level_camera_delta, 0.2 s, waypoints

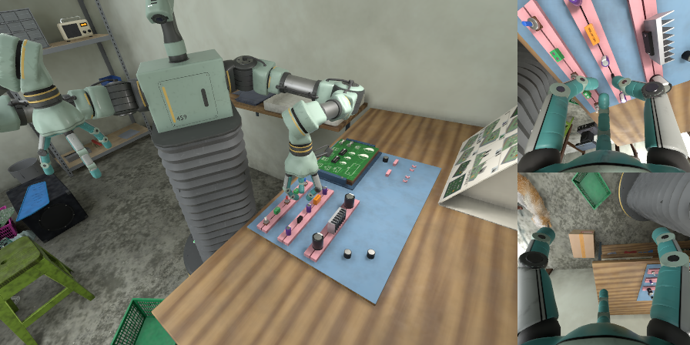R -470 306 531, 0 100 0, 96 0 28, 142, tips 0 -82 147, 71 41 147, -71 41 147. L 67 521 580, 0 100 -2, 81 -1 -59, 23, tips 0 23 146, 15 -9 145, -16 -9 146. Base. Camera 624, -7 59 80, 99 12 0

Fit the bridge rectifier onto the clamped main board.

R500500500500500500500 L485515471502508499504t500499500i503498501m497498501 B500500500
